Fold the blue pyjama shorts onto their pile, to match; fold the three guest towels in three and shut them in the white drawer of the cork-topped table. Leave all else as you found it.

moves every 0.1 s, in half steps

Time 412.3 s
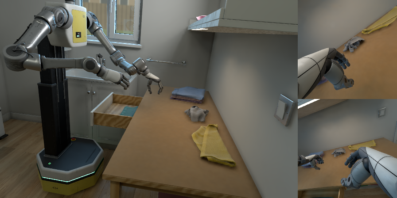C519 R469586540529564571592501461043t514521634i525580635m507580635r488581631e343552496 L522615603510599499401511508043t514479634i525420635m506420635r488419631e440570678

B505442501
B506438501
B506436501
B506434501
B506433501
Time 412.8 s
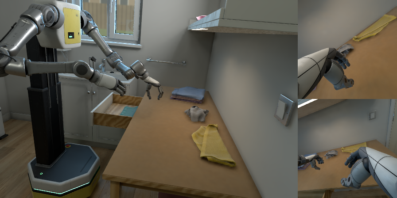C519 R467586509529564571592501462043t514521634i525580635m507580635r488581631e342552465 L521615572510599499401511508043t514479634i525420635m506420635r488419631e438570647

B506433502
B506434502
B505435501
B505437501
B505441501
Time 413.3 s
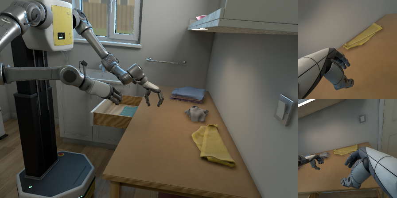C519 R466586476528564571592501462043t514521634i525580635m507580635r488581631e341552431 L519615539510599499401510507043t514479634i525420635m506420635r488419631e436570614

B505445501
B505451501
B504456501
B504463501
B503469501
